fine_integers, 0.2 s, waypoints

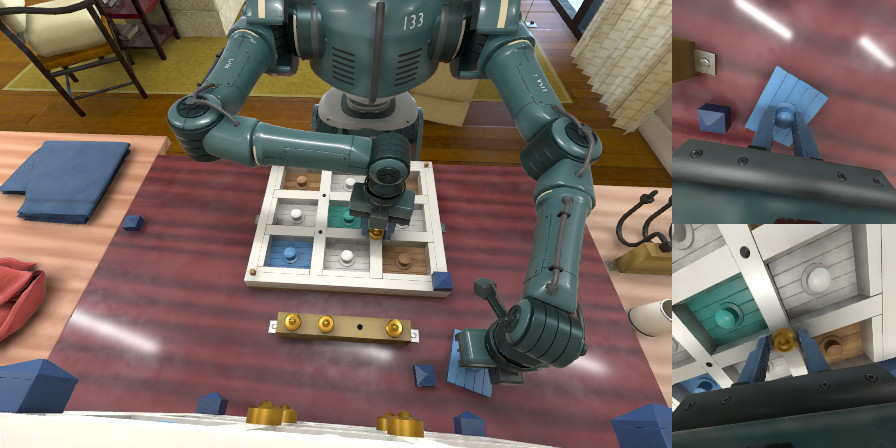R 400 20 57, 0 0 -100, 15 99 0, 40. L 634 193 25, 0 0 -100, -1 100 0, 22. Base. Camera 732 -32 599, -54 -5 -84, -7 100 -2
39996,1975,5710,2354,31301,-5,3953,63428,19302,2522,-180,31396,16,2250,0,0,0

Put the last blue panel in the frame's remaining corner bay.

40789,1621,7610,2361,31384,-42,4453,63035,19225,5222,-185,31389,11,0,-10,-2,-4
